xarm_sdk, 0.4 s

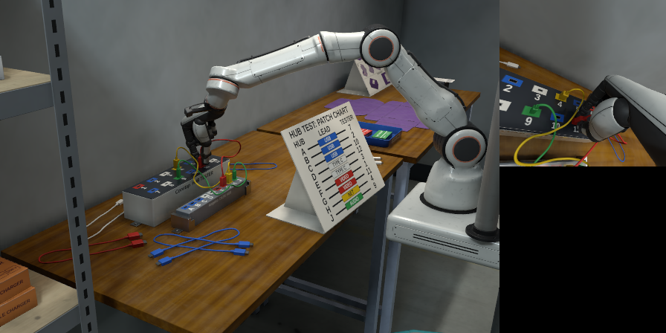R 742 278 987, -3 -10 -99, 95 -32 1, 0, tips 13 53 175, 25 77 178, 9 64 89, -15 61 79, -31 59 72. Base. Camera -224 1517 1560, 50 -79 -36, -84 -54 1
arm.set_servo_cartesian([742.2, 277.6, 987.4, 179.7, 6.2, 71.1])
arm.set_gripper_position(0)
arm.move_thumb(13.4, 53.5, 175.4)
arm.move_index(25.1, 76.9, 178.5)
arm.move_middle(9.5, 64.1, 89.3)
arm.move_ring(-14.6, 61.4, 79.1)
arm.move_little(-31.2, 59.2, 72.2)
base.move(0.0, 0.0, 0.0)

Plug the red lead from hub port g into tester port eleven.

arm.set_servo_cartesian([737.0, 276.3, 978.2, 178.5, 6.9, 70.9])
arm.move_thumb(23.4, 78.2, 166.9)
arm.move_index(28.0, 50.5, 167.2)
arm.move_middle(9.4, 64.1, 89.4)
arm.move_ring(-14.9, 61.9, 78.6)
arm.move_little(-30.5, 59.2, 72.3)
base.move(0.0, -0.1, 0.0)
